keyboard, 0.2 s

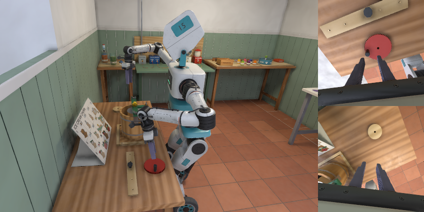R -230 516 1569, 0 100 0, 45 0 89, 34. L -3 700 872, 20 98 0, 1 0 100, 40. Base. Camera 823, 2 42 91, 100 -4 0

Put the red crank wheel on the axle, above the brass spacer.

L> d9 f26 s12 q3 l1
